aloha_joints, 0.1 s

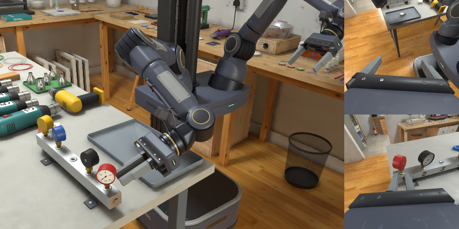R joints 48 53 40 71 58 -88 114, 506 -658 78, -11 -92 -38, -99 12 0, 18. L joints -5 24 0 86 29 77 70, 463 64 215, -14 -74 -66, -96 27 -11, 110. Torso joints 410. Camera 1061 -972 545, -70 56 -44, 61 79 5
[-0.095, 0.428, 0.003, 1.495, 0.513, 1.351, 1.220, 1.00, 0.838, 0.920, 0.705, 1.233, 1.014, -1.542, 1.994, 0.16, 0.410]

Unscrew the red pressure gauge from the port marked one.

[-0.095, 0.427, 0.004, 1.495, 0.513, 1.352, 1.219, 1.00, 0.710, 1.059, 0.667, 0.910, 1.060, -1.691, 1.942, 0.16, 0.410]
